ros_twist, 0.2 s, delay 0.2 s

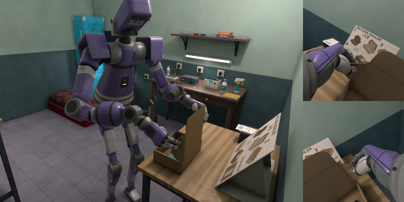R 598 -83 976, 36 75 -56, 90 -43 0, 0, tips 14 42 123, 23 54 126, 6 56 126, -10 43 56. L 526 180 976, 70 -45 -55, -55 -84 0, 0, tips 14 -42 123, 24 -53 125, 7 -56 126, -10 -42 56. Base. Camera 1042 -592 1429, -72 59 -38, 62 78 5

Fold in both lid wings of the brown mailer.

right_twist: {linear: {x: -0.047, y: 0.029, z: -0.008}, angular: {x: 0.01, y: 0.03, z: -0.64}}
right_gripper: {position: 0.000}
right_thumb: {thumb_x: 0.000, thumb_y: 0.000, thumb_z: 0.000}
right_index: {index_x: 0.000, index_y: 0.000, index_z: 0.000}
right_middle: {middle_x: 0.000, middle_y: 0.008, middle_z: 0.008}
right_ring: {ring_x: 0.000, ring_y: 0.000, ring_z: 0.000}
left_twist: {linear: {x: -0.025, y: -0.053, z: -0.009}, angular: {x: -0.03, y: 0.05, z: 0.64}}
left_gripper: {position: 0.000}
left_thumb: {thumb_x: 0.000, thumb_y: 0.000, thumb_z: 0.000}
left_index: {index_x: 0.000, index_y: 0.000, index_z: 0.000}
left_middle: {middle_x: 0.000, middle_y: 0.000, middle_z: 0.000}
left_ring: {ring_x: 0.000, ring_y: 0.000, ring_z: 0.000}
cmd_vel: {linear: {x: 0.000, y: 0.000}, angular: {z: 0.00}}
